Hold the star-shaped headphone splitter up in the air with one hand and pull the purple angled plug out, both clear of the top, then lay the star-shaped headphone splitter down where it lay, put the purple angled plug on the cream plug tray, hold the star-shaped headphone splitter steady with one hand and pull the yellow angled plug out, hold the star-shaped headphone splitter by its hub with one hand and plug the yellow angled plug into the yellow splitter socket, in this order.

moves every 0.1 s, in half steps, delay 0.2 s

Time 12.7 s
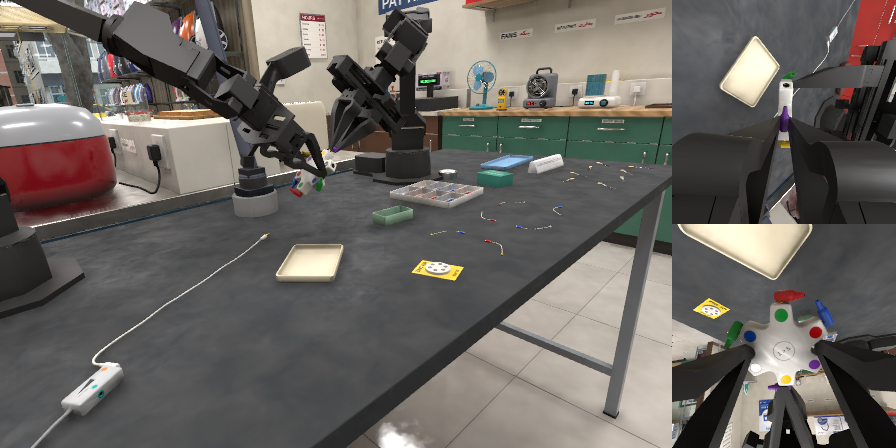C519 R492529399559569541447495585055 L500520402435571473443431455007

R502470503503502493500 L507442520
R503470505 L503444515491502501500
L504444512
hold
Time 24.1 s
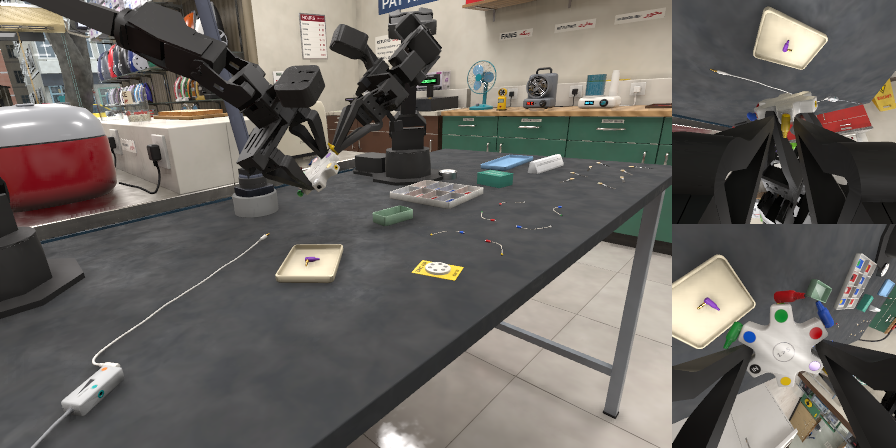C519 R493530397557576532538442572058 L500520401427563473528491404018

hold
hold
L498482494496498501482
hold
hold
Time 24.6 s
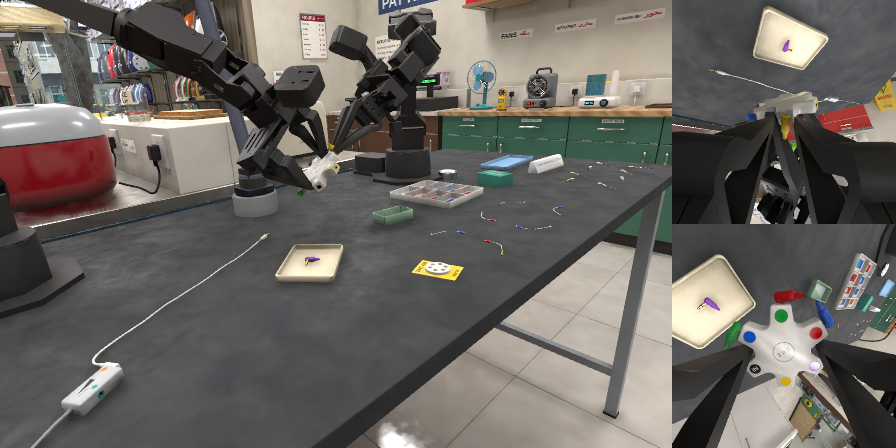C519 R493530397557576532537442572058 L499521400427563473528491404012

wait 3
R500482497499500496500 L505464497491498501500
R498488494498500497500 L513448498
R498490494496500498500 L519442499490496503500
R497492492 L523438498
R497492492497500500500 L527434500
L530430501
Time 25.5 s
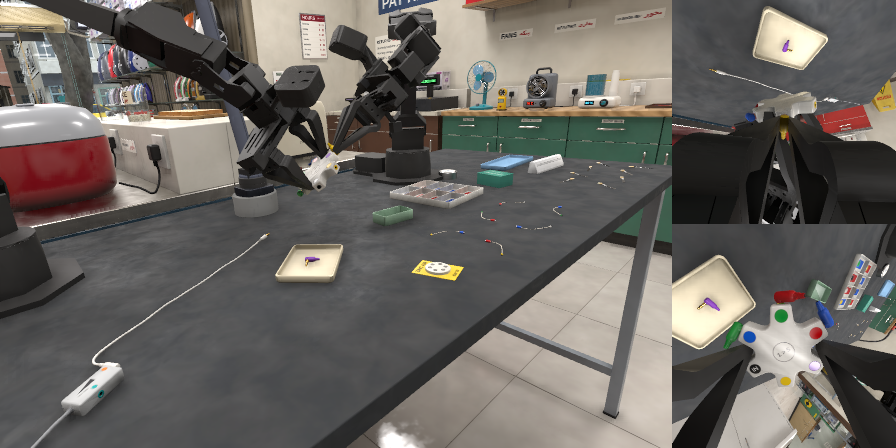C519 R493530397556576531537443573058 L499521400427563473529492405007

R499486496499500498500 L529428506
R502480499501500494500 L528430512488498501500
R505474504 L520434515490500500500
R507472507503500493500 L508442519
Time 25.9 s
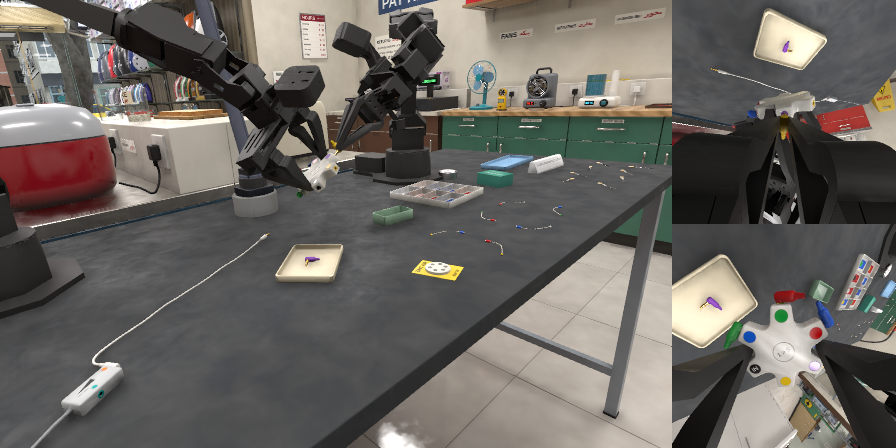C519 R493530396556577531538443573058 L502519401427563472529491405007

R506472505 L507444517
L508444514491502501500
R508472504501500492500
R507472503
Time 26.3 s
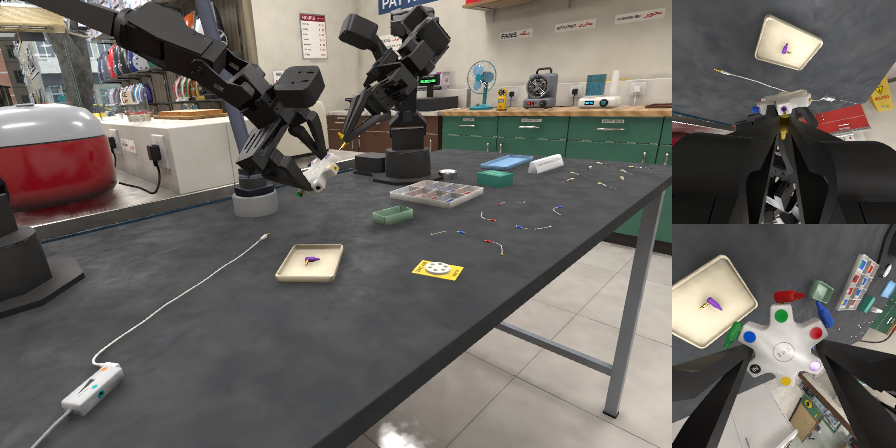C519 R493530397556577531538443573058 L504517402427563472529491405007

R507472503
hold
hold
R508480504493492490500 L505446507
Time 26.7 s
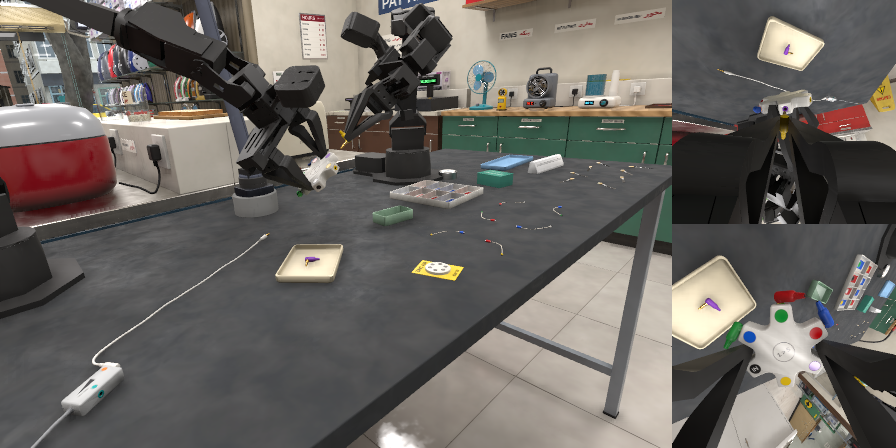C519 R493530397556576532537442573058 L504517403427563473528492404007

R510486507484480487500 L509440509490502503500
R511488509469462480500 L515434511488502504500
R513488511458448476500 L520432511488504504500
R514484510450436471500 L521448505490506507500
R514482510446432469500 L517472500493508507500
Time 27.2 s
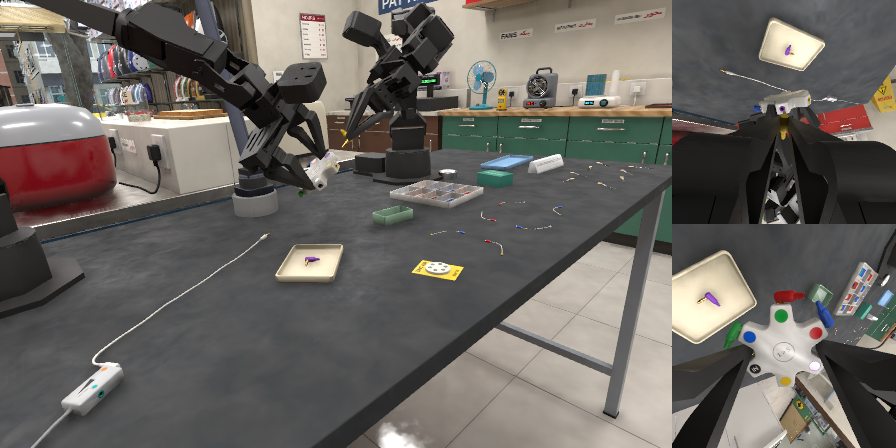C519 R493530398556577531524449582058 L505516403427563474527492404007

R514482510445430468500 L508482494
R513484511449434470500 L496494491
R514484510457444474500 L487500489498500504500
R513482508468458479500 L483498490
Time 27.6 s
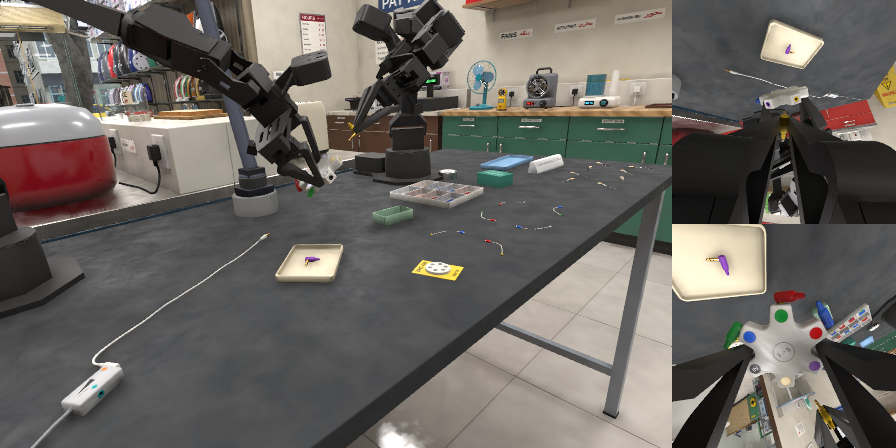C519 R494530399556577530484475595058 L508514404424561476524492403007

R511482505480474485500 L483496490
L484492492
hold
hold
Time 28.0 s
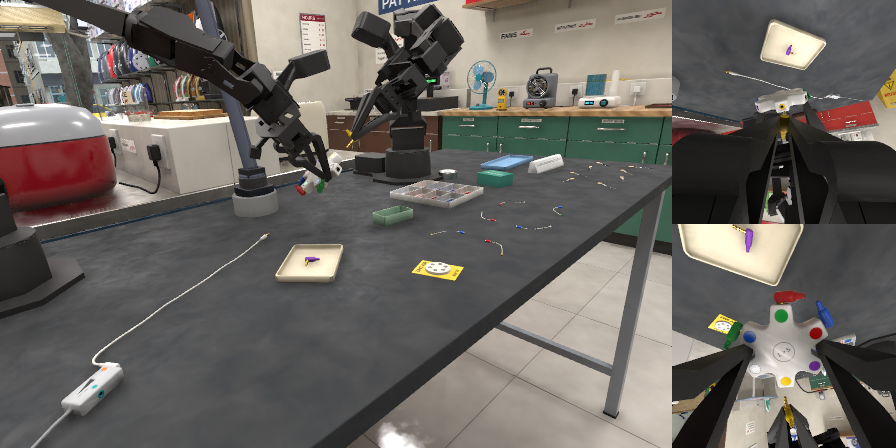C519 R494530400555578529461493592058 L506517403424560476524493403007

hold
hold
L492482499
L488480501494500502500
L487482502
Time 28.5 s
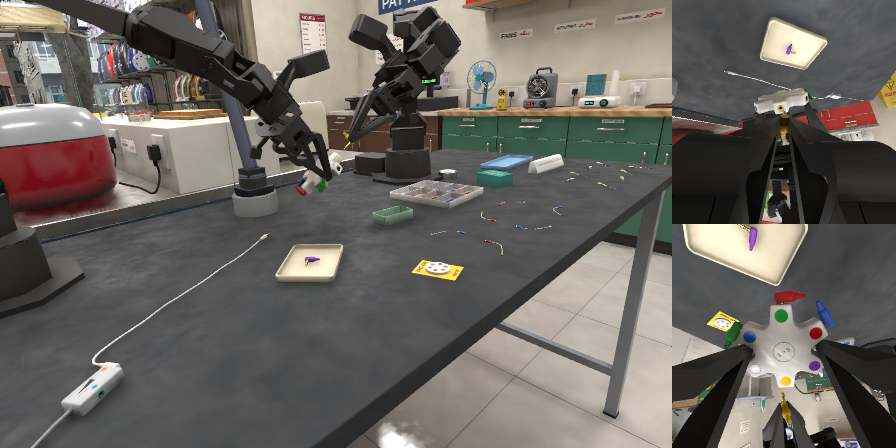C519 R494530400555578529460494591058 L505517403424560476524493403007

L487484502
L490484503
L491484504
L488490501497500502500
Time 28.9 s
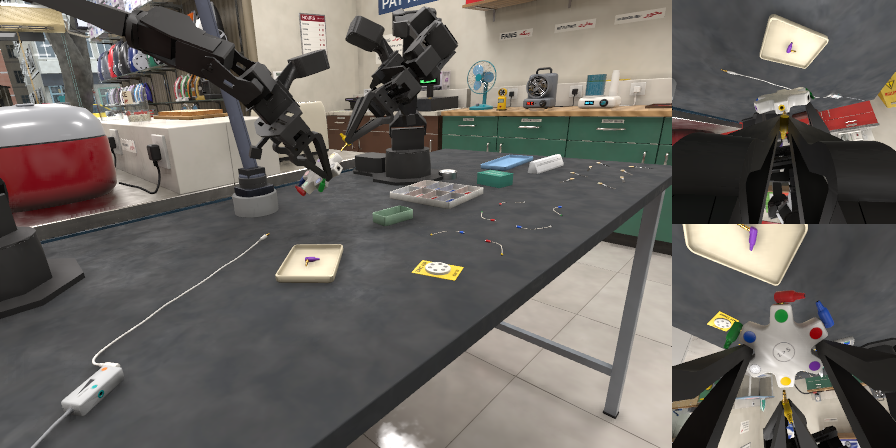C519 R494530400555578529460494591058 L504518403424560476524492403007

R510482503 L485494496
R507476503500500493500 L482496495498500501500
R505470504501500492500 L482498495
R505468504501502492500 L482496495
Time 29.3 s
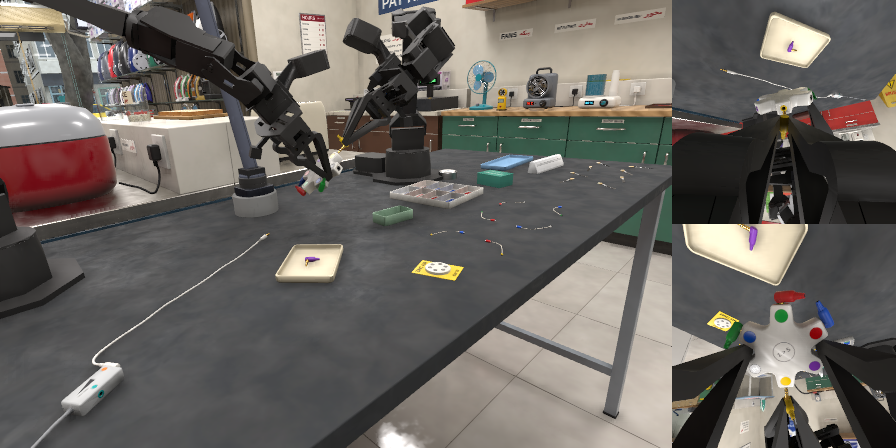C519 R494530400555578529460494591058 L503518403424560476524492403007

R505468504 L483496497498502501500
hold
hold
R505470504 L490490500497502502500
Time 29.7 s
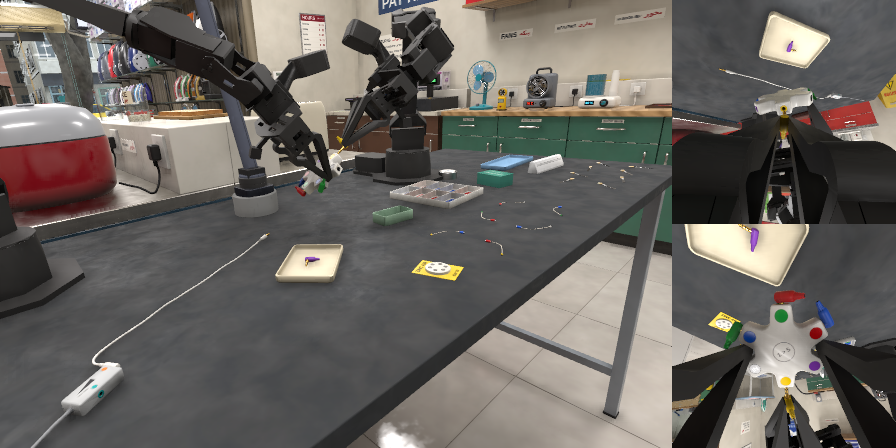C519 R494530399555578529461494592058 L503518402424560476525492403007

R506470501501500492500 L497482502496500501500
R506472501 L498474504494500502500
L500466503491498501500
L500468503
L498470504
L498472504494500502500
L495472503
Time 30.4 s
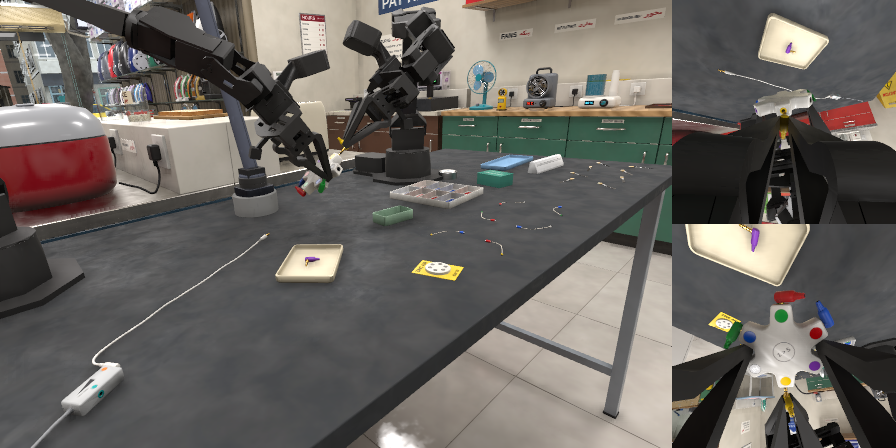C519 R494530399556578529460494592058 L503519402424560475526492404007

L490480500496500501500
L485488496
R507470503 L480494497498502501500
R507468503 L479496498
hold
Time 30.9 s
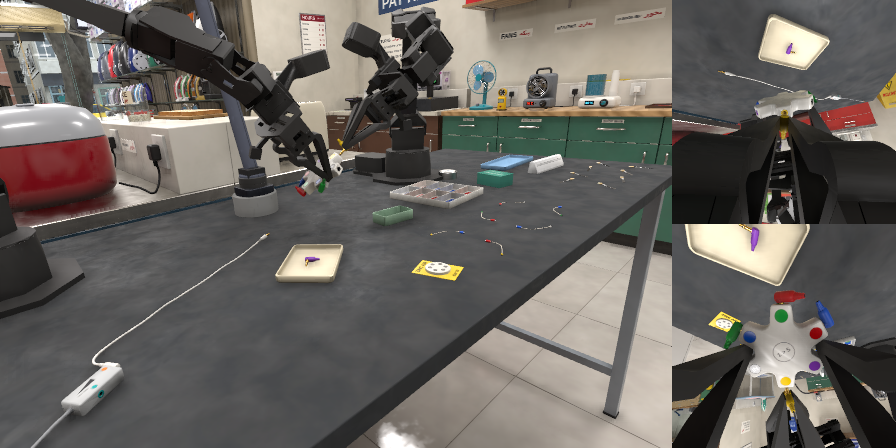C519 R495530399556578529461494592058 L503520402425561475526492404007

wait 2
L482494498
R508466504 L478496496
R510460507502502489500 L470504496498502501500
R514452510502502486500 L462508498500504500500
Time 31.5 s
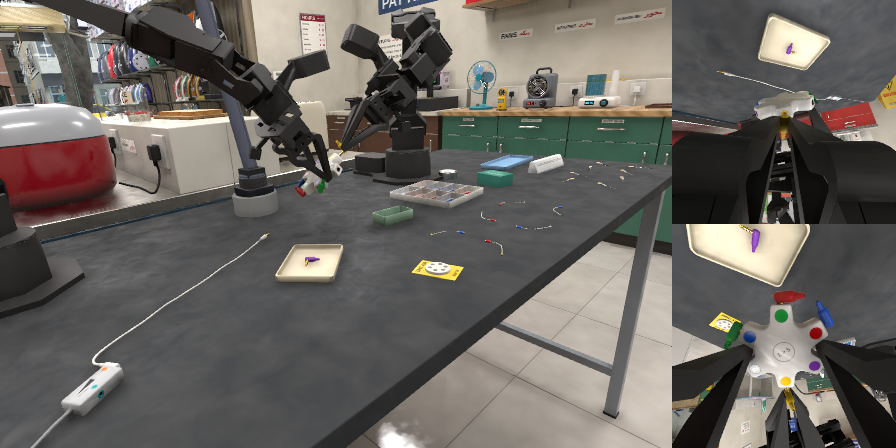C519 R494531399555578529460494592058 L502520402424561475525492404007

R516444513506502484500 L455512502500506500500
R519438516506502481500 L451516507502508499500
L453516509
R518438515
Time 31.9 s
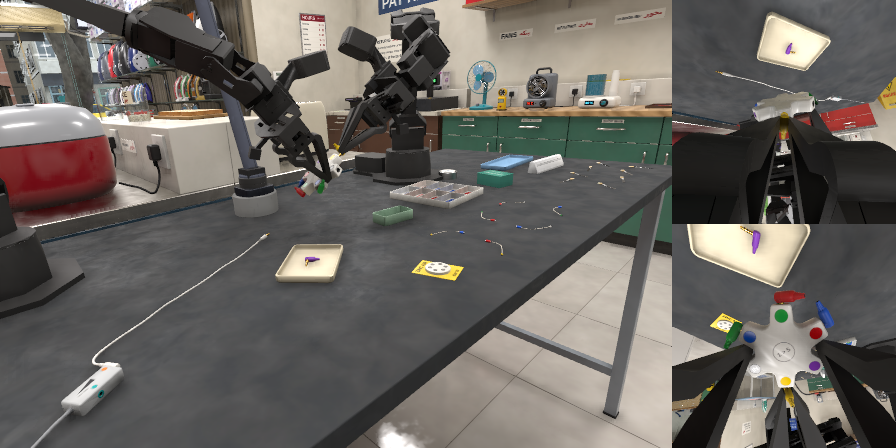C519 R494531399555578529461494592058 L501521401425561475526492404007

hold
hold
R510456507504500488500 L476490505498504501500
R504472502500500493500 L493472500494500502500
R501476502 L498462501
R500478500499500496500 L504456502491500501500
L504454502
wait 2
L500460500
L496466498494500502513
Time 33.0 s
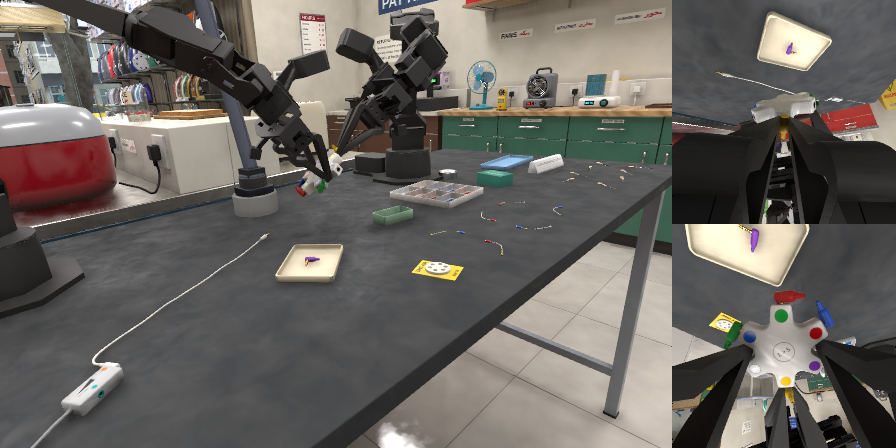C519 R494530399555578529461494592058 L501521401425561475525492404007

L495468496
hold
L494470499
L496470501
L503462505
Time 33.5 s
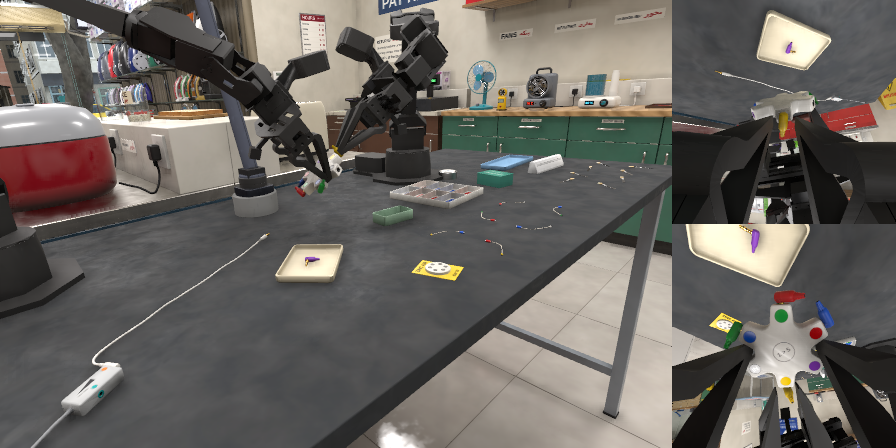C519 R494531399555578529461494592058 L501521401425561475525492404020

R502480499502502496500 L511450509493500500500
R502486489506510501500 L521440512
R504494475511522512500 L532428517
R501502453518538522500 L543418526490498497500
R502510433523552533500 L554416535491494491500
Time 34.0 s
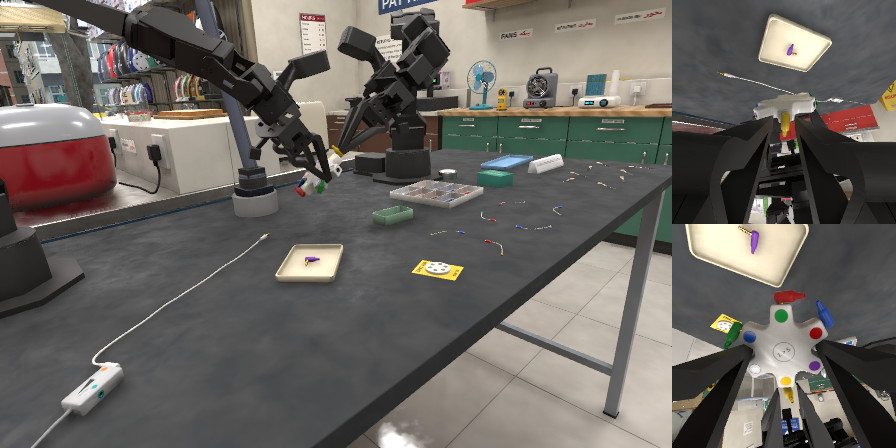C519 R494531398554580528468489594058 L504519403425562476525493403020

R497512416527564538500 L561428545495486476500
R491514408526572540500 L565444554497478461540
R486516404524578542500 L569458559494472450540
R482516402520580542500 L570464558491468445540
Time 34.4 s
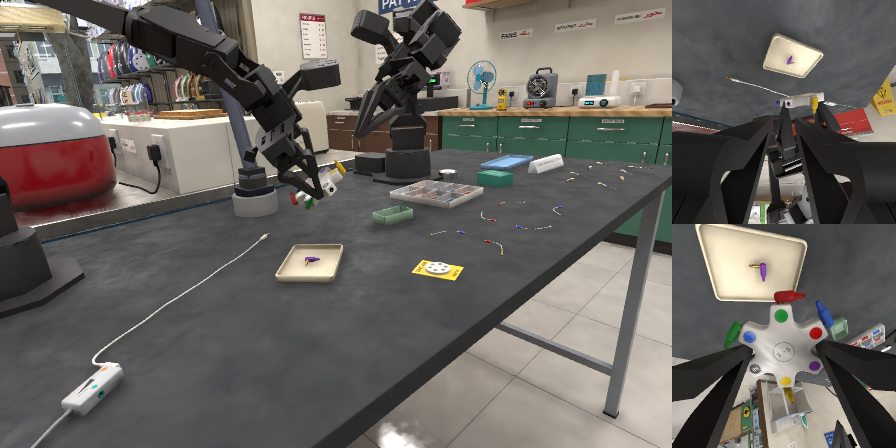C519 R493535387545586523501474596058 L512515408433570474530493405024

R477514401516582540500 L572462557485468444533
R473512399515584538500 L571456552481468445500
R472510398511586536500 L565450547475472451500
R470512399508586536500 L558446540473476458500
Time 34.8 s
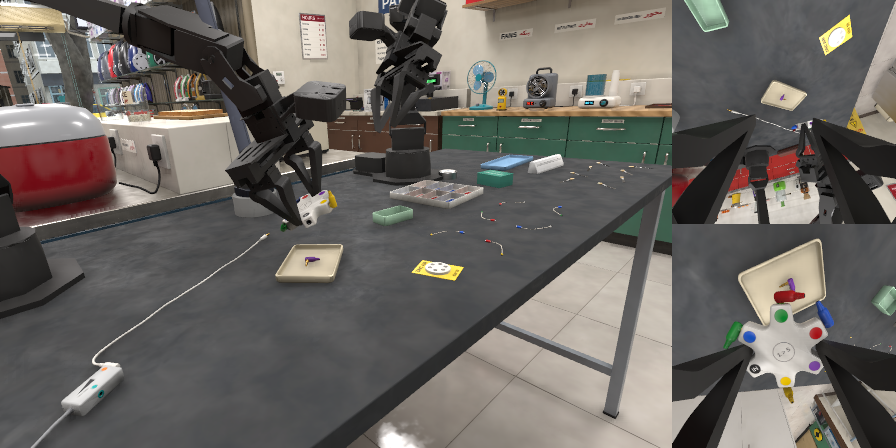C519 R488540371530594515555470578058 L524515417467587463543479412064

R468512400505586535500 L547446533474484467500
R464514401504588534500 L536450526477488475500
R461516400500588532500 L523456518481492484500
R460520401496588530500
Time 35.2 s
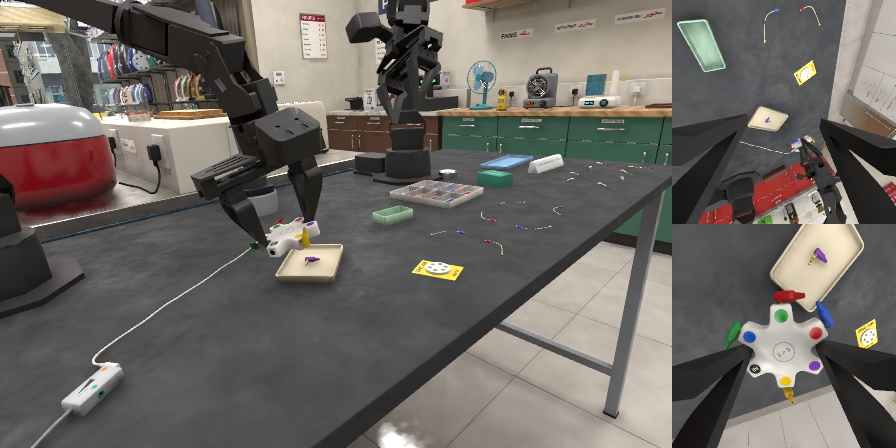C519 R483543358516598508587482546058 L531512421485587454546464419066

R459538411494578526500
R464554428493566522500 L502468506
R475564451495542513500
R489564474497522507500
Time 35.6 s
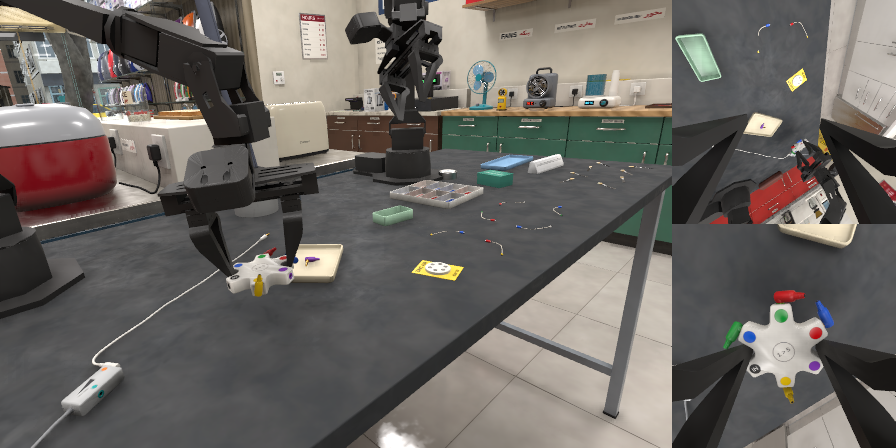C519 R476550344502600502600498503058 L533512422490587451546461420066

R495558489
R499546496
R500536500
R502526499
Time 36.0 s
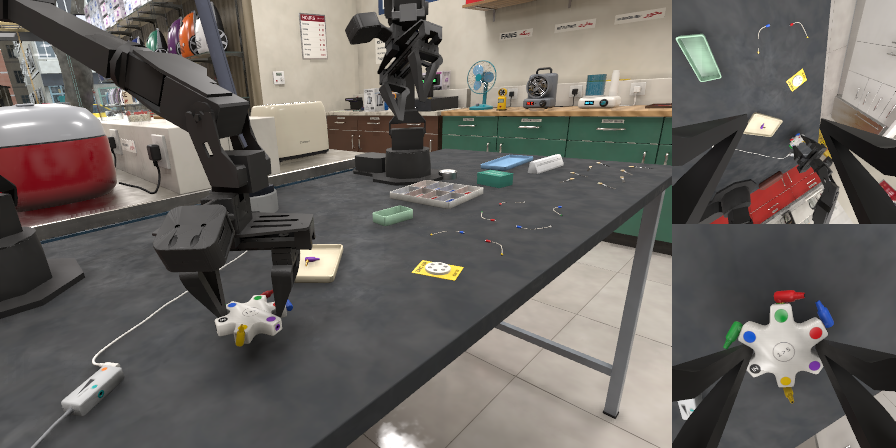C519 R474560342499600501600501494058 L533512422490587451546461420066

R502516499
hold
hold
hold
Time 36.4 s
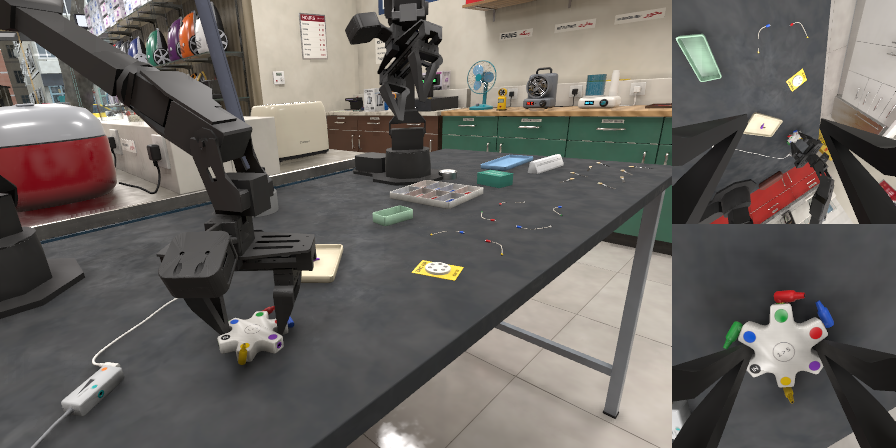C519 R474563342499600501600501493058 L533512422490587451546461420066

R500500500499500498510
hold
hold
hold
R506480498499500496500
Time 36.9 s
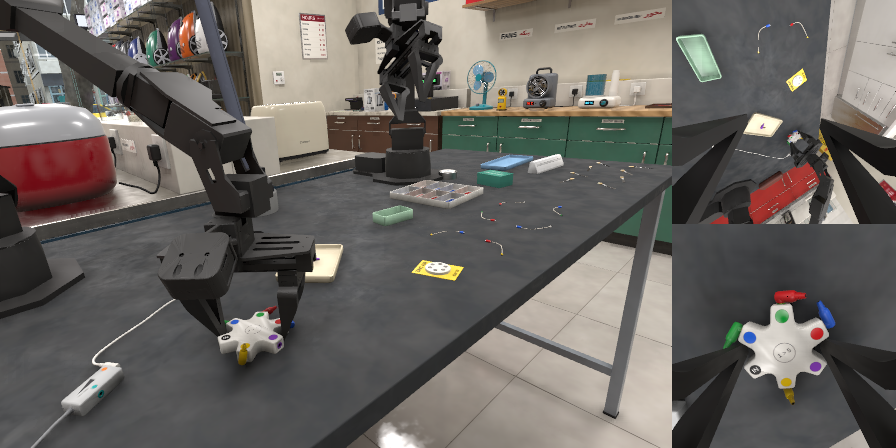C519 R474563342499600501600501493066 L533512422490587451546461420066

R513448494497500492500
R515420494496500491500
R515396494
R508372497492500479500
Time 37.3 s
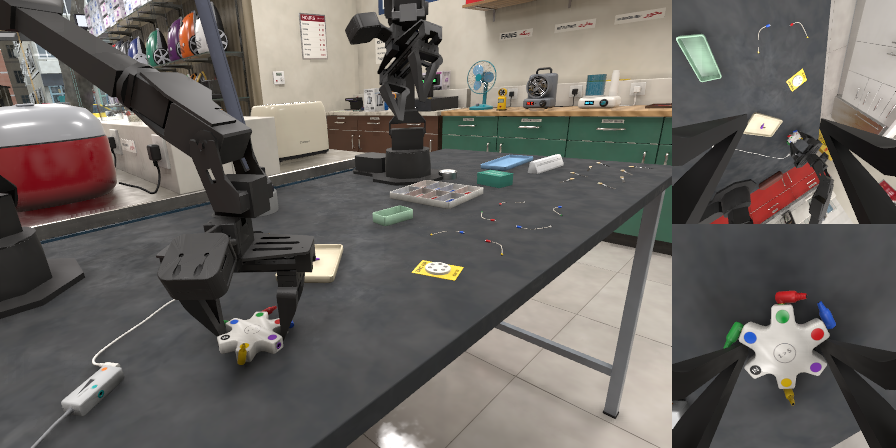C519 R474562342498600502600502493066 L533512422490587451546461420066

R495358503487500468500
R476358512481500452500
R458370517474500440500
R451392520472500436500
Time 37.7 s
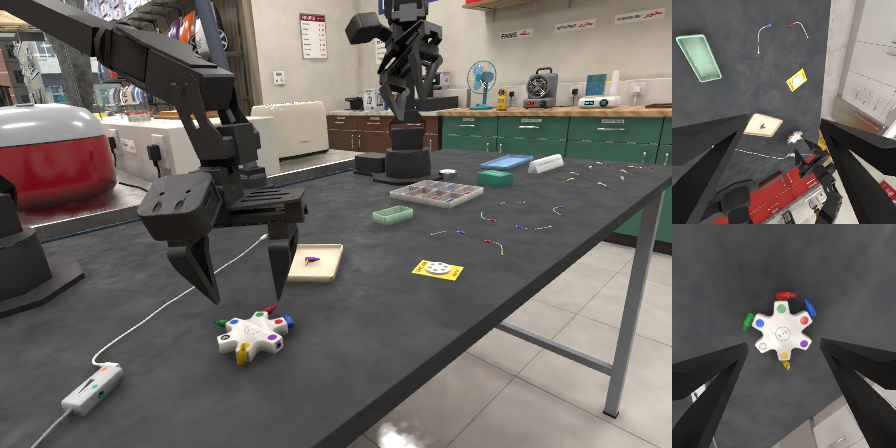C519 R473547342508600498599492493066 L533512422490587451546461420066

R453414521475500444500
R464438518482500457500
R479456512
hold
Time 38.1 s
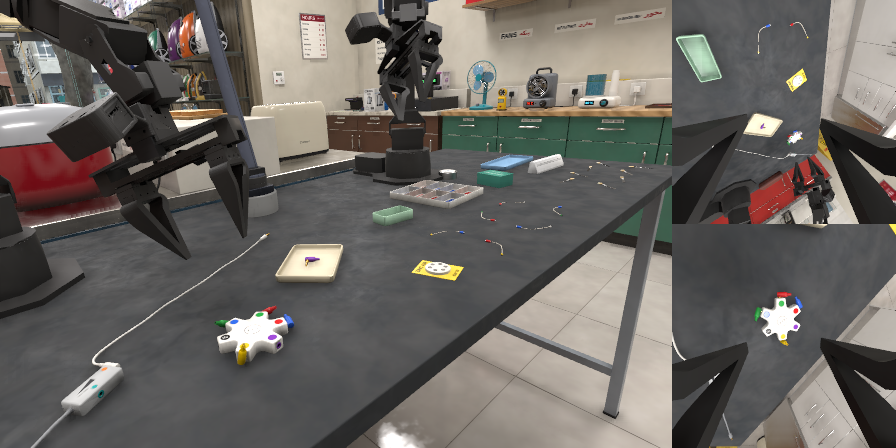C519 R465536345535593486593464496066 L533512422490587451546461420066

hold
hold
R501478502
hold
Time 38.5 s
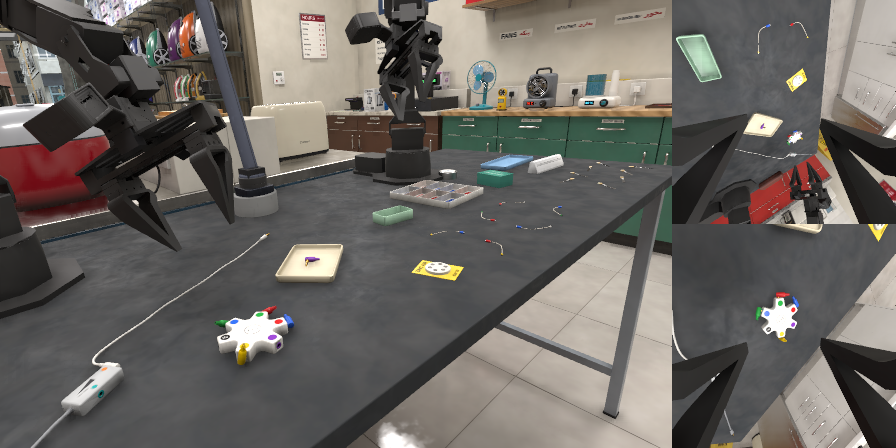C519 R464535346539591485592461496066 L533512422490587451546461420066

hold
hold
hold
hold
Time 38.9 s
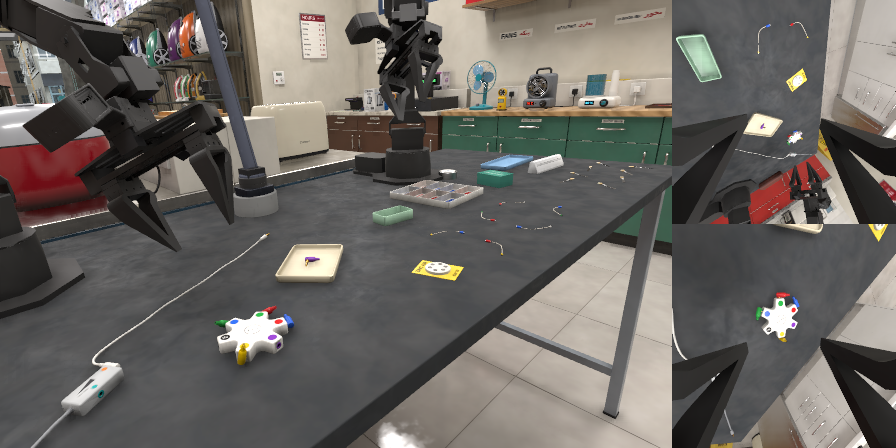C519 R464535346539591485592461496066 L533512422490587451546461420066

hold
hold
hold
hold
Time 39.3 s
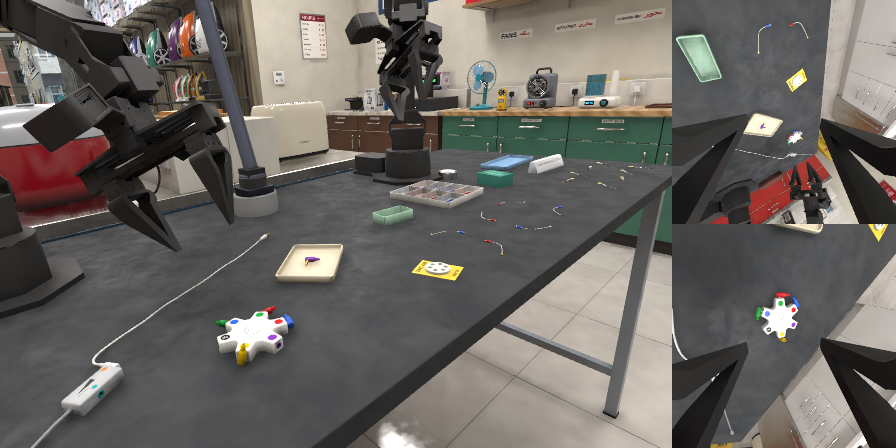C519 R464535346539591485592461496066 L533512422490587451546461420066

done
